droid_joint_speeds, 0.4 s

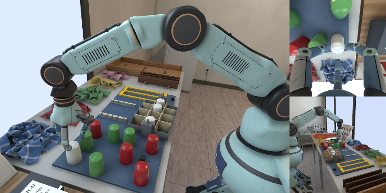R joints -18 49 62 -3 61 -35, 597 195 905, 0 0 -100, 59 81 0, 52, tips 0 -34 147, 29 17 146, -29 17 147. Torso joints 271. Base. Camera 265 562 1331, 20 -86 -47, -96 -26 8

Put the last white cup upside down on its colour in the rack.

[0.00, 0.08, 0.00, 0.00, -0.08, 0.00, 0.65, 0.000, 0.007, 0.000, -0.005, -0.003, 0.001, 0.006, -0.004, 0.000, 0.000, 0.000, 0.000, 0.000]
